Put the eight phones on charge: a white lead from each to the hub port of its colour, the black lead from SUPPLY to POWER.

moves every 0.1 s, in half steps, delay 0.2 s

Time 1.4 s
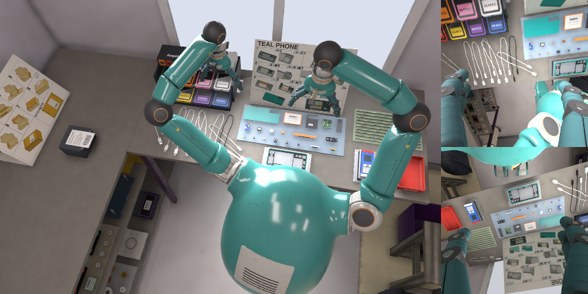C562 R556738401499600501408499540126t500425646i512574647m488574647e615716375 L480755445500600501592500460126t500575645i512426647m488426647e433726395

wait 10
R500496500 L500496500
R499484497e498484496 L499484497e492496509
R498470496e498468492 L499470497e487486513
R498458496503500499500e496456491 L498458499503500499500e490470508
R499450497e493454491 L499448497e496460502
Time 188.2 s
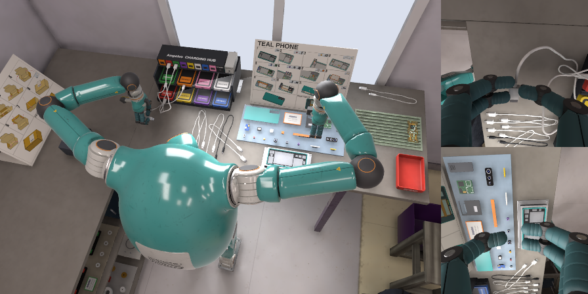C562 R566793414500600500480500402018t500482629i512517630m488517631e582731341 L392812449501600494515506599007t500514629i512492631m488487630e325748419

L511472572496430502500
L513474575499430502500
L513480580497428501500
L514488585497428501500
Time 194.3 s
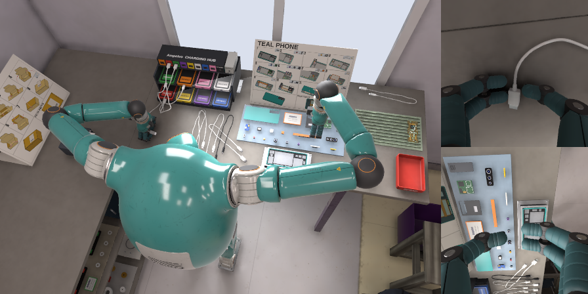C562 R566793414500600500480500402018t500482629i512517630m488517631e583731341 L388841446495599512537491593018t500518631i512482632m488484631e324761415

hold
hold
Lm500499500
hold
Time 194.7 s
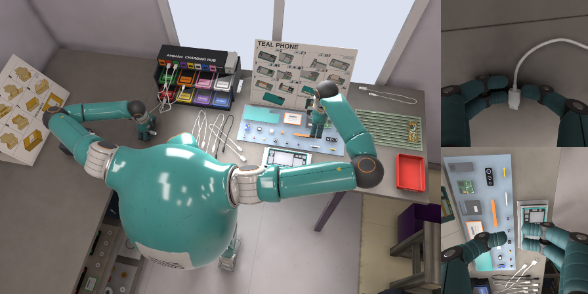C562 R566793414500600500480500402018t500482629i512517630m488517631e583731341 L388841446495599512537491593016t500517629i512484631m488484631e324761415

hold
hold
hold
hold
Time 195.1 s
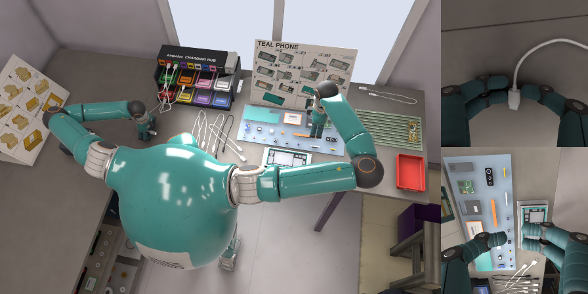C562 R566793414500600500480500402018t500482629i512517630m488517631e583731341 L388841446495599512537491593017t500517629i512484631m488484630e324761415

hold
hold
L502498501508502495500t500502500i500498500m500498500
L503498499517502491500m500497500
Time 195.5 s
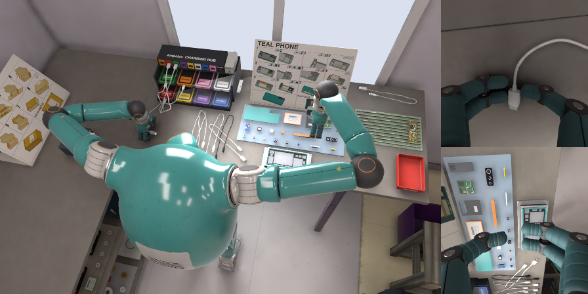C562 R566793414500600500480500402018t500482629i512517630m488517631e583731341 L388841446495599512537491593017t500517629i512484631m488484630e324761415

L504498498521502489500
L504500498519502488500m500499500
L503502499511500493500
L500502500504500498500
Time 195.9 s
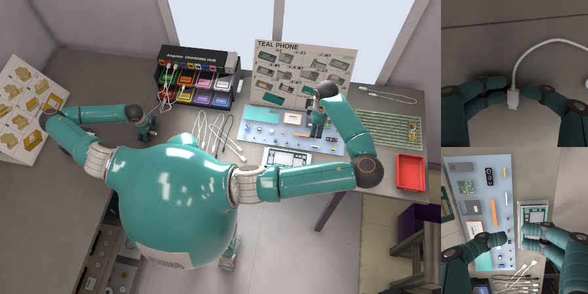C562 R566793414500600500480500402018t500482629i512517630m488517631e583731341 L389841446500598522537480591020t500519630i512482631m488482630e321760412

Lm500499501
hold
Lt500496500i500504500m500503501
L500502500t500495500i500505500m500504501
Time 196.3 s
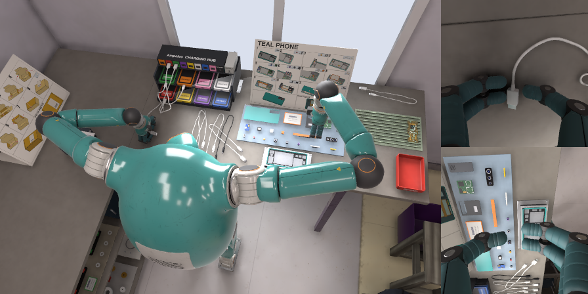C562 R566794414500600500480500402018t500482629i512517630m488517631e583731341 L389841446504596526537474589020t500519629i512482631m488482630e320760410

Li500505500
Lt500496500i500505500m500505500
Li500505500m500505500
Lt500502500i500505500m500501500
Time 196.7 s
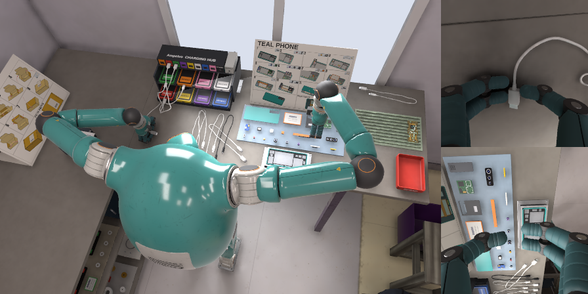C562 R566794414500600500480500402018t500482629i512517630m488517631e583731341 L389840446504596526537474589013t500515629i512486631m488484631e320760410

Li500505500m500499500
Li500505500
Li500505500
Li500505500
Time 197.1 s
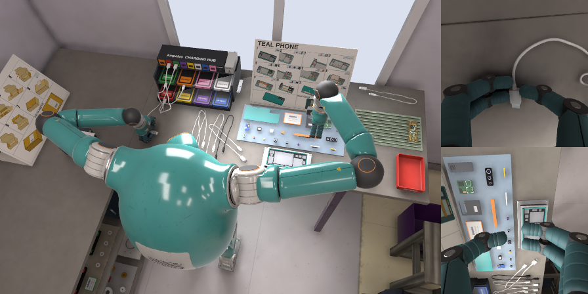C562 R566794414500600500480500402018t500482629i512517630m488517631e583731341 L389840446504596526537474589010t500516630i512491631m488486631e320760410

Li500505500
Lt500498500i500501499m500501500
Lt500494497i500503497m500504498
Lt500490495i500506495m500507497
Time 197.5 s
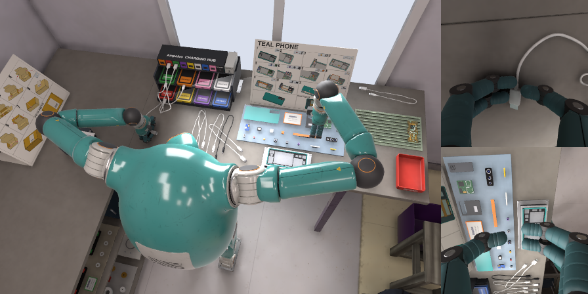C562 R566793414500600500480500402018t500482629i512517630m488517631e583731341 L389841446504596526537474589009t500517630i512496631m488486630e320760410

Lt500488494i500509494m500509496
Lt500490495
Li500508495m500507497
Li500509495
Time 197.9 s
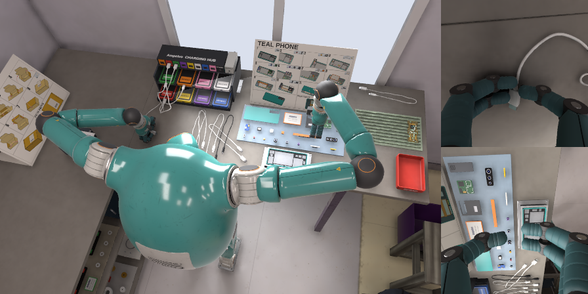C562 R566793414500600500480500402018t500482629i512517630m488517631e583731341 L389840446504596526537474589005t500513628i512496631m488487630e320760410

Lm500508496
Lt500490495i500510494m500509496
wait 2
L500502500
L500492500
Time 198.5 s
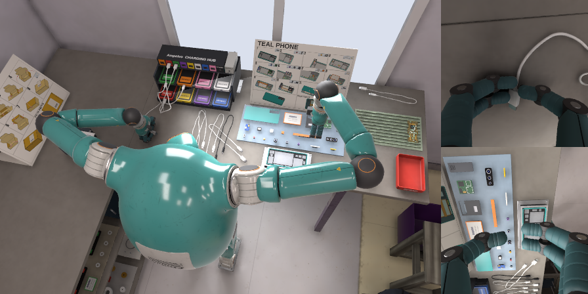C562 R566794414500600500480500402018t500482629i512517630m488517631e583731341 L389840446504596527537474589005t500513628i512496631m488487630e320760410

L500480500
L499474502
L499478502
L502488501
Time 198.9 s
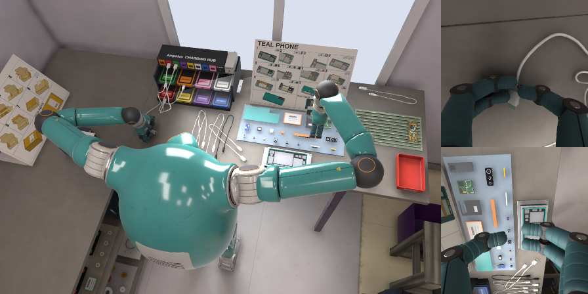C562 R566794414500600500480500402018t500482629i512517630m488517631e583731341 L389838446504596527537474589004t500513628i512495631m488487631e319758410

hold
L500500500
hold
L501500498500502500500
L508500495500510500500
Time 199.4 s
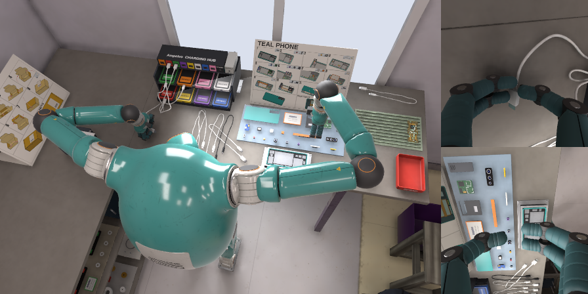C562 R566793414500600500480500402018t500482629i512517630m488517631e583731341 L389835447504596527537474589004t500513628i512495631m488487631e319757410

L514502492497522501500
L522502490495536501500
L526502488492548502500
L526502488491558504500e512492519
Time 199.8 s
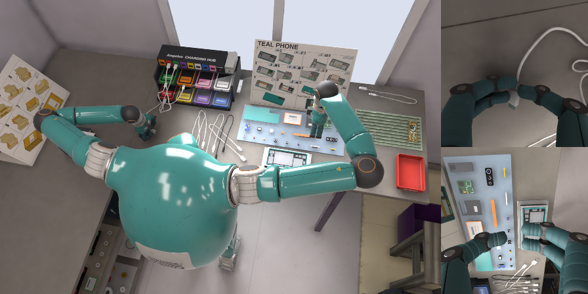C562 R566793414500600500480500402018t500482629i512517630m488517631e583731341 L391835445506597525547475585004t500513628i512495631m488487631e319757410

L526502488492562505500e514492523
L526502488492564505500
L525502489491564507500
L525502489493564508500
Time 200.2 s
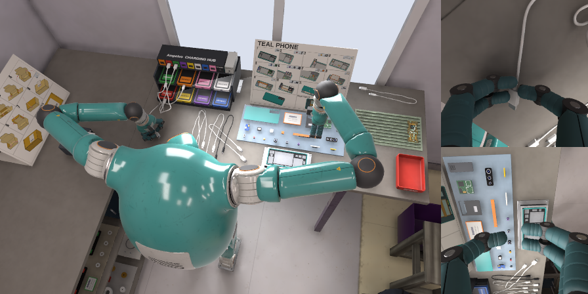C562 R566794414500600500480500402018t500482629i512517630m488517631e582731341 L397836442511598514580482557004t500513628i512495631m488487631e322756414

L523504488495564509500
L523504488497564510500
L525502489498562508500
L526502488498562508500
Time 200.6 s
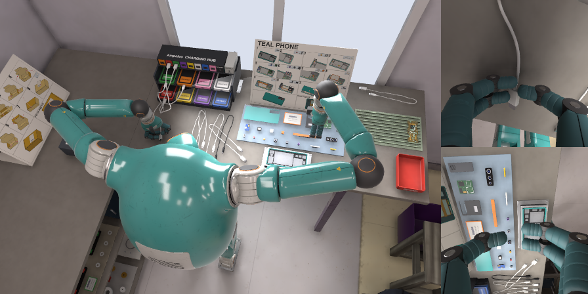C562 R566793414500600500480500402018t500482629i512517630m488517631e582731341 L402837439509599504599490513004t500513628i512495631m488487631e327757419

L527502486499560509500e539504533
L527502486501552510500
L526502488500544507500
L521502489500532504500
